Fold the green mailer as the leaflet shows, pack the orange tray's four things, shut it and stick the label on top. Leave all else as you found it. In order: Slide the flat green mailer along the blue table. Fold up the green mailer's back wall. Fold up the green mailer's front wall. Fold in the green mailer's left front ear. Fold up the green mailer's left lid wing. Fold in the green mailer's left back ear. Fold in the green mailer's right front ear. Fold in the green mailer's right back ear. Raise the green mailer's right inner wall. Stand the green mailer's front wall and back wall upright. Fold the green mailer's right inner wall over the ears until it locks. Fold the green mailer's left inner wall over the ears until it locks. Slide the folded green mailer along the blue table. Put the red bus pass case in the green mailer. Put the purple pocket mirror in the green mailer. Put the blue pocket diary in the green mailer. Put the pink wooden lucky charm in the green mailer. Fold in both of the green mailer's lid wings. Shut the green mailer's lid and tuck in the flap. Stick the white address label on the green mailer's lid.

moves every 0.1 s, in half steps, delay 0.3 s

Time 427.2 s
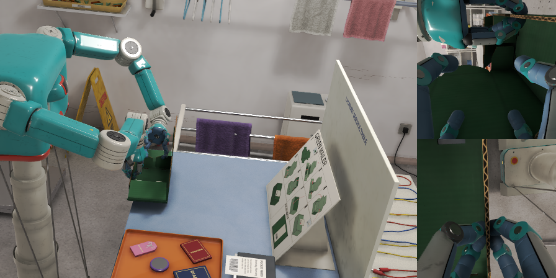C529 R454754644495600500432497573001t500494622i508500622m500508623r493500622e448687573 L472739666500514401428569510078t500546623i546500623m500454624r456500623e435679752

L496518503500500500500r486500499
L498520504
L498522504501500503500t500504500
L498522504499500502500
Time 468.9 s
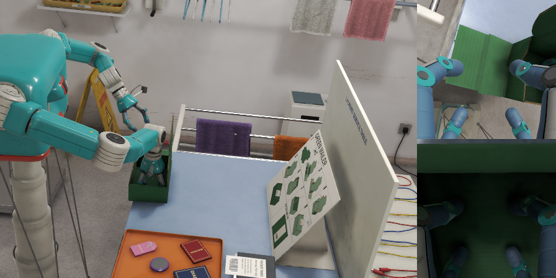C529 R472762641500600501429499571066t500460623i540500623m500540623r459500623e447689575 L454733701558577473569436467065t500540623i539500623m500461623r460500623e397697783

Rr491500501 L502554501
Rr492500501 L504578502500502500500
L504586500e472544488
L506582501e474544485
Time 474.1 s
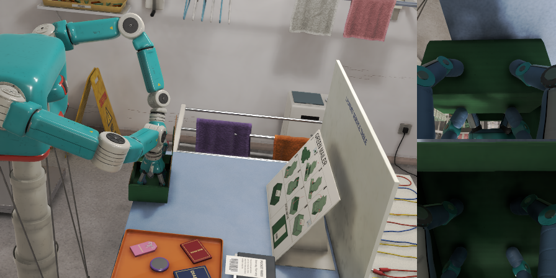C529 R472762641500600501429499571067t500460623i540500623m500541623r459500623e447689575 L471751671499586449571536560066t500540623i539500623m500460623r460500624e442642722

L504506497525498499500e497500467
Le503508504
Ri494500501m500504502 Le505510525
Rr506500501 L503504504e506512532
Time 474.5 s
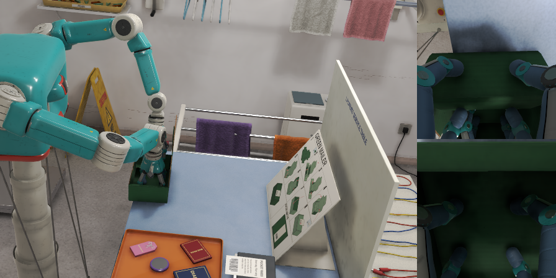C529 R472762641500600501429499571067t500460623i540500623m500541623r459500623e447689575 L470752670500596473571519567067t500540623i539500623m500459623r460500624e441639707

Lm500502500e506514532
Rm500503502 Le505514534
Rr506500500 Lm500503500e504514531
Ri493500500m500503501 L501502503e505518530
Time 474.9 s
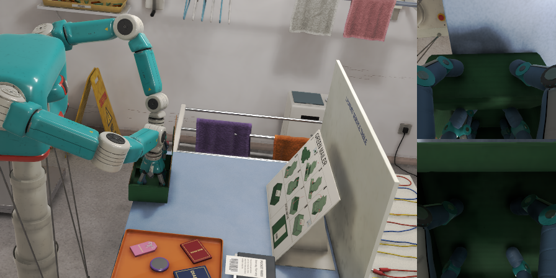C529 R472762641500600501429499571067t500460623i540500623m500541623r459500623e447689575 L471753670500596473571519567068t500540623i539500623m500458623r460500624e442641713

Lm500504500e505522534
Rr506500500 Le504526540
Le503530542
Rm500502501 L500504504m500504500e502532539
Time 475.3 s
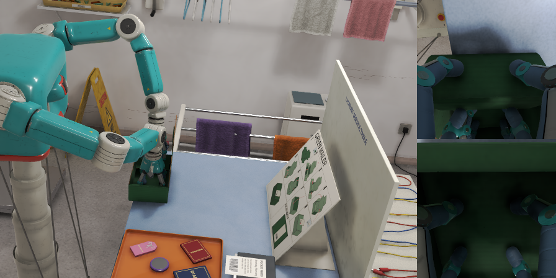C529 R472762641500600501429499571067t500460623i540500623m500541623r460500623e447689575 L471753670500596473571519567067t500540623i539500623m500459623r460500624e443644720

Le502538541
L500504504502500501500e499544547
Ri492500500r507500499 Le497548546
Le495556545
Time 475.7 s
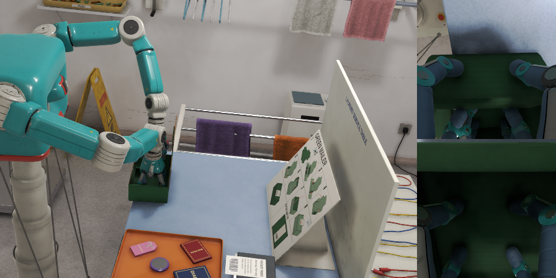C529 R472762641500600501429499571067t500460623i540500623m500541623r460500623e447689575 L471753670500596473571519567066t500540623i539500623m500460623r460500624e443650729

Rm500501501e496516504 Le491560545
L502504505m500503499e489562539
Rr503500500 Le486566536
Ri492500501r502500501 Le485570530
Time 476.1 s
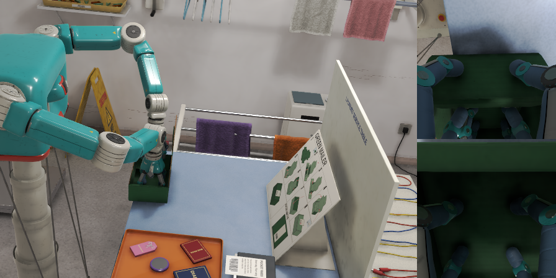C529 R472762641499600501429499571067t500460623i540500623m500541623r463500623e447690575 L471752670500596473572519567066t500540623i539500623m500460623r460500624e442661738

L500504504e482574527
Ri491500501m500500502r501500501 Le478576522
Rr500500501 L502506505511498501500t500492500i492500500m500509500r509500499e489552499
L501510503527498500500t500488500i488500500m500512501r512500500
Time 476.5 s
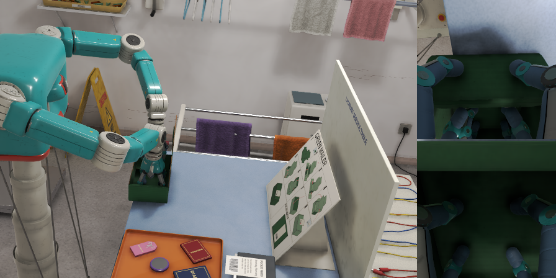C529 R472762641499600501429499571067t500460623i541500623m500541623r463500623e447690575 L471753669500596473572519567065t500540623i539500623m500461623r460500624e439676744

Rr499500501 L503512499536500500500t500488500i488500500r513500500
Ri491500500r498500501 L504512500533500501500t500499500i499500500m500501500r501500500
Rm500499501 L502512501524500501500t500498499i495500498m500505498r505500498
Rr497500501 L499514502513500500500t500499498m500504497r504500497
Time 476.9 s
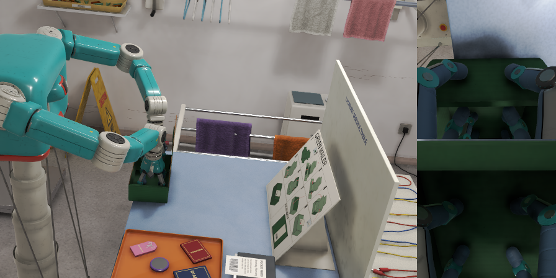C529 R472762641499600501429499571067t500460623i540500623m500541623r463500623e447690575 L471754670501599488571508570050t500531623i531500623m500467624r468500624e440680739

Rr496500501 L500514504i496500498r505500498
L502514505501500498500t500498499i496500499m500504499r505500499
Rr495500501 L505510507500500491500t500498500i496500499m500504499r505500499
Rr494500501 L507506508501498485500t500497500i495500499m500505499r505500499
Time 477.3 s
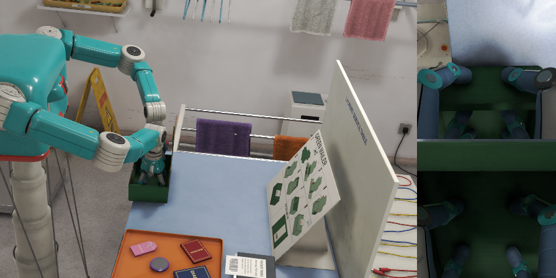C529 R472762641499600501429499571067t500460623i540500623m500541623r463500623e447690575 L471756670501600499571500571046t500529622i528500622m500470622r471500622e441680733

L512502508501496480500t500497499i494500498m500506498r505500498
Rm500498501r493500501 L512500508501496476500t500497499i494500498m500507498r506500498
L513500509499496475500t500497499i494500498m500507498r506500498
Ri491500499r492500501 L513500509501498480500t500497499i494500498m500508498r507500498
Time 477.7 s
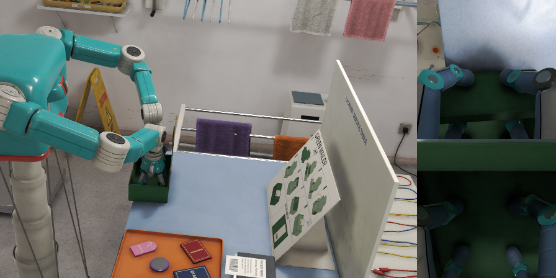C529 R472762641499600501429499571067t500460623i540500623m500541623r463500623e447690575 L472758671511599500569492571040t500527621i525500621m500473621r475500621e441680734

Rr492500501 L509502509501498489500t500497498i493500497m500509497r507500497
Rr492500501 L507502508502498496500t500497499i492500497m500511497r508500497
Ri493500500r492500501 L507502508t500497499r507500497
hold
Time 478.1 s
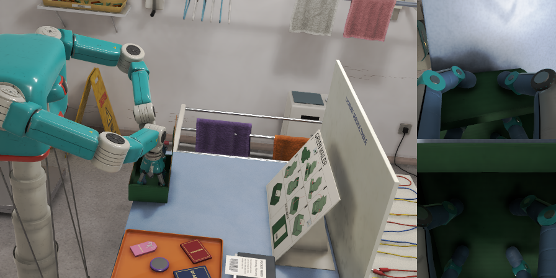C529 R472762641499600501429499571066t500460623i538500623m500540623r462500623e447690575 L474757671525597500567483573036t500524620i523500620m500474621r478500620e441680736

R504500502500500500500i494500500 L504500502500500500500
hold
Ri501500501
Ri506500500r500500501 Lm500509497
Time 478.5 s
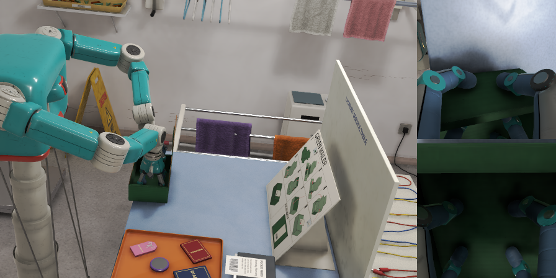C529 R472762641499600502430498571066t500460623i535500623m500539624r459500623e447690575 L474757671526597500566483573035t500523620i523500620m500475621r478500620e441680736

Ri507500500m500500499r501500500
R496502498i506500500r503500500 Li492500497
R494504495496500500500m500501499r504500499 L499502506503498495500
R492504494496500500500m500501500r505500500 L502502510505496487500
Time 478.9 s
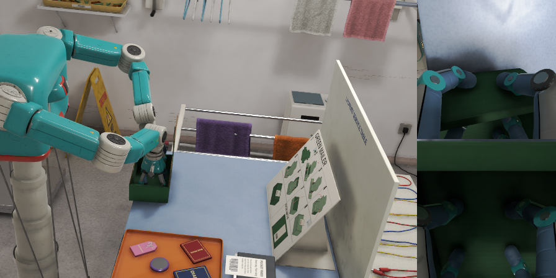C529 R473762641499600502430498571065t500460623i537500623m500539624r455500624e447690575 L474757671526597499567483573035t500523620i523500620m500475621r479500620e441680736

Rr507500499 L506504510504496479500
Ri503500500 L511504510505496473500
Rr506500499 L513504509504496471500
Rr502500500 L514506507503496472500m500509497
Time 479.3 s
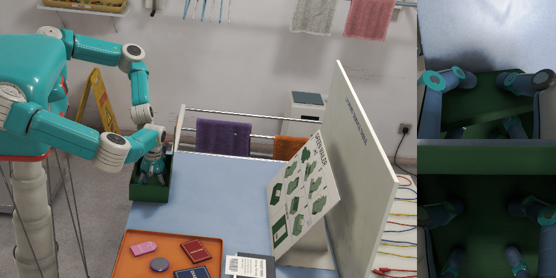C529 R472762641500600501429499571065t500460623i538500623m500539623r457500623e447690575 L475757671533594501564477573034t500523620i523500620m500475621r479500620e440680737

Ri502500501m500501501r500500501 L512506506503498477500
Rr499500501 L511506505504498484500
Rm500502501 L508506506503498490500
Rr499500500
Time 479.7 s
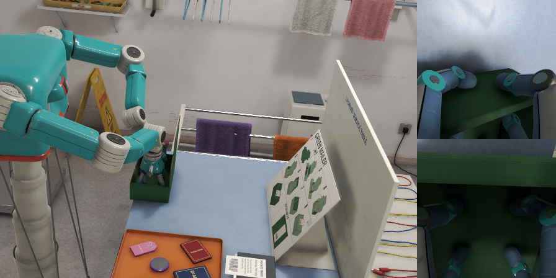C529 R472762641500600501430499571065t500460623i540500623m500539623r461500623e447690575 L477757672550586502557465574034t500522620i523500620m500475620r479500619e440682737

L506506505
hold
hold
Rr499500500
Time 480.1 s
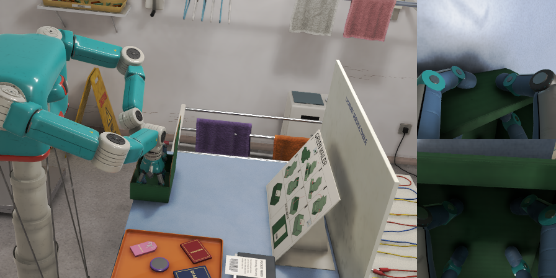C529 R472762641500600501430499571065t500460623i540500623m500539623r461500623e447690575 L477757672554584503556462574033t500522620i523500619m500475620r480500619e440683737

hold
Ri500500501
hold
Rm500502500
hold
Rm500502500
hold
Ri501500500
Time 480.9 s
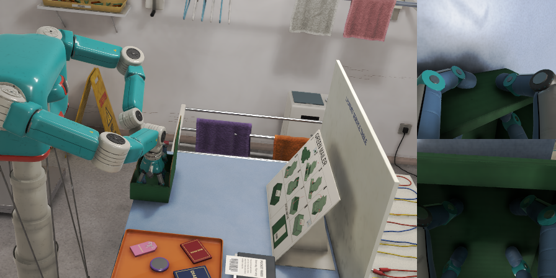C529 R472762641499600500430499571066t500460623i540500623m500540623r460500623e447690575 L478757672554584503556462574033t500522620i523500619m500475620r480500619e440683736

Rm500502501 L502498501500500500500
Rr501500500
hold
Rm500501501r500500501
L500500500
L500498500500500500500
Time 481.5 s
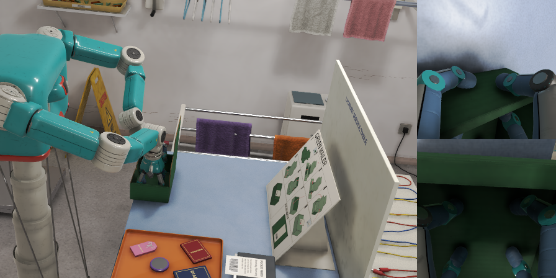C529 R472762641499600500430499571067t500460623i540500623m500540623r460500623e447690575 L478757672553585503556462574033t500522620i523500620m500475621r480500619e440682737

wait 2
Ri499500500
Rr499500500 Lm500508497r504500499
R497506496 L502502501t500499500i496500499m500504499r502500500
R497508496m500500501 L503506504501498498500t500501500i500500501m500499500r499500500
R497512496m500500501 Lt500502500i502500500m500498500r498500500
R499516497m500499500 Lt500503500i503500500m500497500r497500500
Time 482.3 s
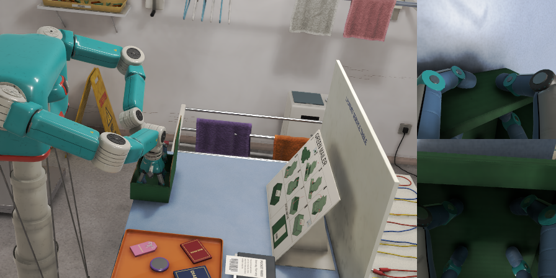C529 R472762641500600501429499571067t500460623i540500623m500540623r461500623e447690575 L478757672553585503556462574033t500522620i523500620m500475621r480500619e440682737

R499520497m500499500 L501504503t500503500m500497500r497500500
R497522496496500498500 L499502502500502500500
L498500499500504500500
hold
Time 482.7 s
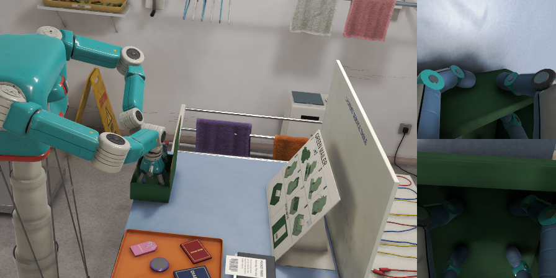C529 R472762641499600501429499571067t500460623i540500623m500540623r460500623e447690575 L478757672554584503555462574037t500524620i525500620m500473620r478500619e440683737

L501498498502502501500m500500501
L503498499502504501500
L507498499500504500500
L511500501500504500500t500502502i502500502m500497502r497500502
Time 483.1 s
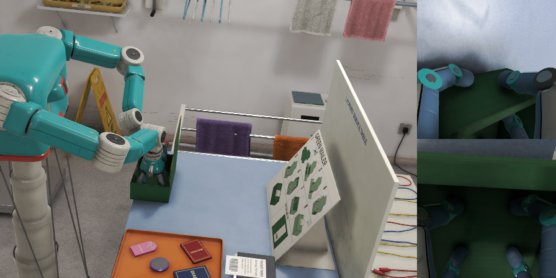C529 R472762641500600501429499571067t500460623i540500622m500541622r460500623e447690575 L477758672554584502557462573041t500525620i526500620m500471621r477500619e440683737

L515500501500504500500t500502503i501500503m500497502r498500504
Ri499500501m500498501 L515500501t500501503
L513500502500502500500t500499501i498500501
Ri498500502m500498502r500500502 L509500500t500496501i496500501r504500501
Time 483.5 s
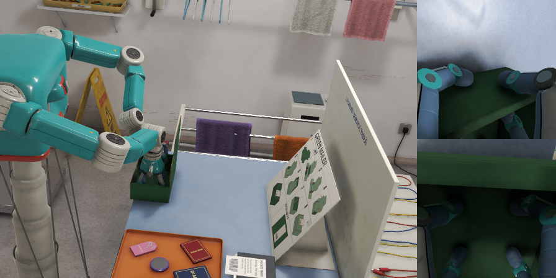C529 R472762641500600501429499571067t500460623i540500622m500541622r460500623e447690575 L479757672554584501559462571044t500526621i528500621m500469622r475500620e440682737

L505500503500502500500t500496500i496500500r505500500
Lt500496501i496500501r505500500
L503500504t500495500i495500500r506500500
Rm500498501r499500501 L503500504t500495500i495500500r501500500
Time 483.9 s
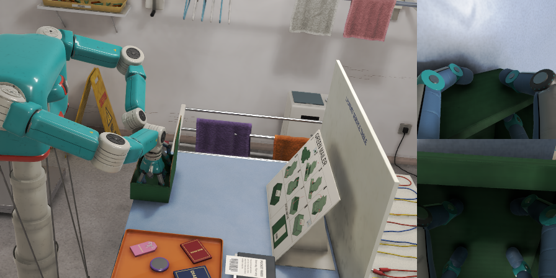C529 R472762641500600501429499571067t500460623i540500623m500540623r460500623e447690575 L481758672554584500560462571045t500525623i526500623m500466624r475500623e440682737

L502500505t500494500i494500500
Lt500499500i494500500r500500499
Rm500497501 L503500504i494500500
L502500505t500492496i490500495m500511497r513500495
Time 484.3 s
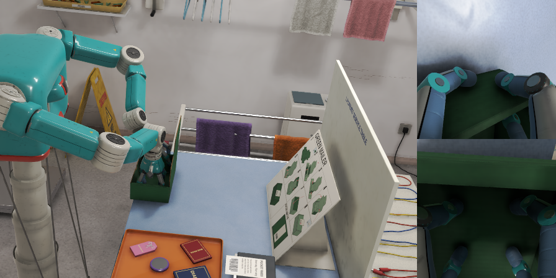C529 R472762641500600501429499571067t500460623i540500623m500540623r460500623e447690575 L481758672554584500560462570040t500520624i522500624m500467624r477500624e440682738

Rr499500500 Lt500481490i475500485m500527489r528500486
L504498506t500473483i465500472m500540478r539500473
Ri498500500 Lt500474482i464500471m500542475r541500469
L501500507m500537478
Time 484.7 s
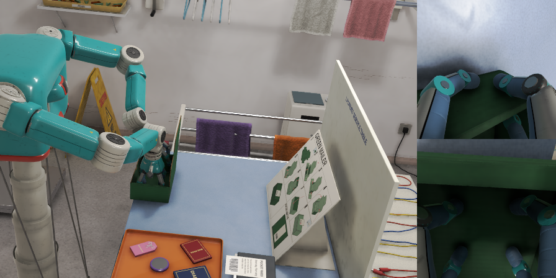C529 R472762641500600501429499571067t500460623i540500623m500540623r460500623e447690575 L481758673554584499560462570036t500517623i518500623m500467623r477500624e439682738

L497498501t500478485i469500476m500521489r535500473
Rm500497500 Lt500480486m500521486r532500475
hold
Lm500522486
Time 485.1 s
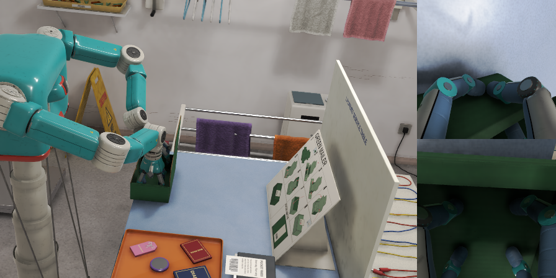C529 R472762641499600501429499570067t500460623i540500623m500540623r460500623e447690575 L481758674554584500560462570011t500510619i511500620m500485617r485500621e439682739

Lr533500475
Ri498500501m500496501r499500501
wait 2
L498500499501498498500t500482487i473500478m500519488r530500477
Lt500488492i480500486m500511494r523500485
L498500499501498498500t500492495i486500491m500505498r517500490
L496500498499496497500t500495497i490500494m500501500r513500493
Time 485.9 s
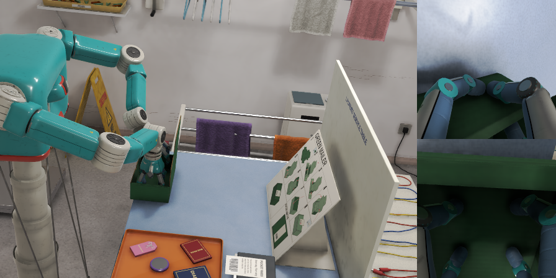C529 R472762641499600501429499570067t500460623i540500623m500540623r460500623e447690575 L481757674554584500560462570011t500510620i511500620m500485618r485500621e439682739

L496500498500496496500t500496498i493500496m500497501r510500495
L496502498499496493500t500497499i495500498m500495503r508500497
Rm500495501r499500502 L496502498500498491500t500498499i497500498m500494502r506500497
L496502498501498489500t500499499i498500499m500495502r505500497
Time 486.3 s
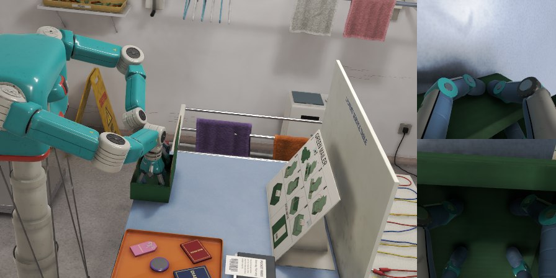C529 R472762641499600501429499570067t500460623i540500623m500540623r460500623e447690575 L481758674556583501558460571012t500511620i511500620m500485618r485500622e439683738

L497504496500500491500t500499500i499500500m500495502
Ri497500501 L497506496500500491500i500500501r505500498
L498508499499500493500t500499500i501500501m500497501e499506497
L498512499498500495500
